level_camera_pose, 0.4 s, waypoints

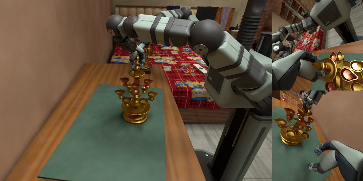R 15 339 872, 9 99 -12, -83 1 -56, 35, tips 13 16 104, 20 63 105, 5 63 105, -8 34 55. L 8 274 678, -1 100 0, -69 -1 -72, 20, tips 14 -21 104, 20 -55 106, 5 -51 105, -9 -36 47. Base. Camera 547, 1 50 87, 100 -2 0
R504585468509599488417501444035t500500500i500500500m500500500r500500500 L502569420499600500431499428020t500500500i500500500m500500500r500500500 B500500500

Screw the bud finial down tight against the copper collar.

L502568419499600500449500414022t499501500i500498500m500498500r500501501
